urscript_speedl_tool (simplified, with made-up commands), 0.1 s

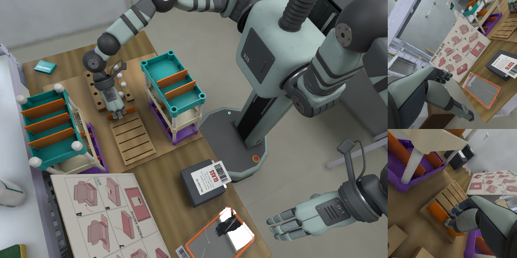R -214 724 413, 0 100 1, 46 1 -89, 0, tips 13 33 104, 18 45 105, 3 45 105, -11 44 102. L 239 458 38, 0 100 0, 91 0 41, 81, tips 13 10 103, 18 -89 104, 3 -89 105, -11 -90 102. Base. Camera 1576, 7 90 44, 100 -8 0

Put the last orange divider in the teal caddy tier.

right: speedl(in_tool([0.002, 0.001, -0.172, 0.00, 0.00, 0.00]), a=5)
right: rq_move(255)
right: set_thumb([0.000, 0.000, 0.000])
right: set_index([0.000, 0.000, 0.000])
right: set_middle([0.000, 0.000, 0.000])
right: set_ring([0.000, 0.000, 0.000])
left: speedl(in_tool([0.000, 0.000, 0.000, 0.00, 0.00, 0.00]), a=5)
left: rq_move(0)
left: set_thumb([0.000, 0.000, 0.000])
left: set_index([0.000, 0.000, 0.000])
left: set_middle([0.000, 0.000, 0.000])
left: set_ring([0.000, 0.000, 0.000])
set_base([0.000, 0.000, 0.00])
